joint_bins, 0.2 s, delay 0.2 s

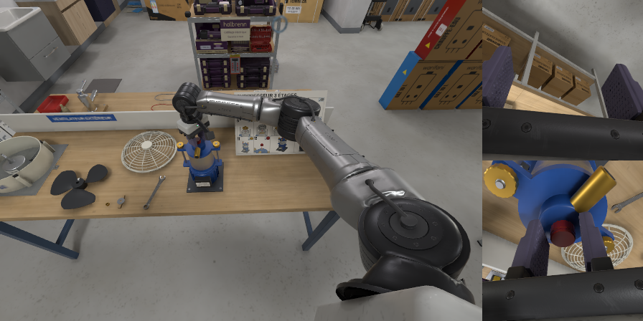R joints 64 55 -63 76 -105 92 -151, 580 -455 255, 0 0 -100, 20 98 0, 34. L joints 125 30 -109 76 -60 96 9, 580 193 589, 1 -2 -100, -56 -83 1, 94. Torso joints 461. Base. Head -62 52. Camera 195 -66 803, 29 -54 -79, -88 -47 0

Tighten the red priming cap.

128 128 128 128 128 128 128 1 128 128 128 128 128 128 128 255 128 128 128 128 128 128
